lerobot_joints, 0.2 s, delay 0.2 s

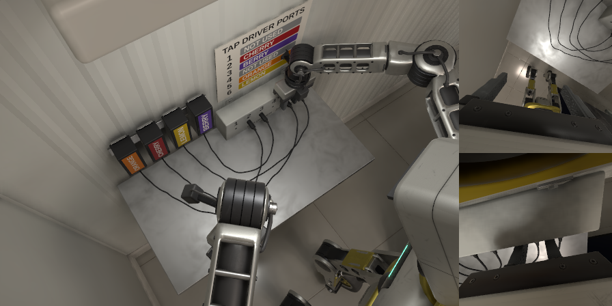R joints 101 45 -114 77 -79 75 -134, 528 -300 58, 1 0 -100, -29 -96 0, 32. L joints 138 38 -106 100 -51 98 -120, 374 152 326, 0 0 -100, 0 -100 0, 110. Torso joints 427. Base. Camera 314 254 967, 25 -31 -92, -78 -63 0
{"right_j1.pos": 100.8, "right_j2.pos": 44.6, "right_j3.pos": -114.5, "right_j4.pos": 76.8, "right_j5.pos": -78.8, "right_j6.pos": 75.3, "right_j7.pos": -133.8, "right_grip.pos": 29, "left_j1.pos": 138.4, "left_j2.pos": 37.8, "left_j3.pos": -106.5, "left_j4.pos": 100.4, "left_j5.pos": -50.7, "left_j6.pos": 98.0, "left_j7.pos": -120.0, "left_grip.pos": 100, "t1.pos": 426.9, "forward.pos": 0.0, "left.pos": 0.0, "turn_left.pos": 0.0}

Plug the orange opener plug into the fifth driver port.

{"right_j1.pos": 102.2, "right_j2.pos": 45.4, "right_j3.pos": -114.0, "right_j4.pos": 77.9, "right_j5.pos": -78.4, "right_j6.pos": 76.9, "right_j7.pos": -133.4, "right_grip.pos": 29, "left_j1.pos": 138.4, "left_j2.pos": 37.8, "left_j3.pos": -106.5, "left_j4.pos": 100.5, "left_j5.pos": -50.7, "left_j6.pos": 98.0, "left_j7.pos": -120.0, "left_grip.pos": 100, "t1.pos": 426.9, "forward.pos": -0.1, "left.pos": 0.0, "turn_left.pos": 0.0}
